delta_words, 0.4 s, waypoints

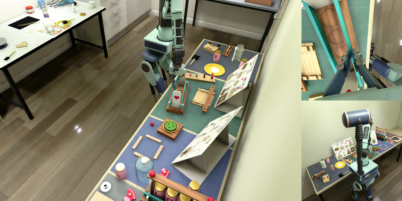R 182 1049 1227, 0 100 0, -97 0 24, 8. Base. Camera 1141, 1 70 72, 100 -1 0

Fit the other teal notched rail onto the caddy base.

R down 10 tipright 1 close 8 B500500500
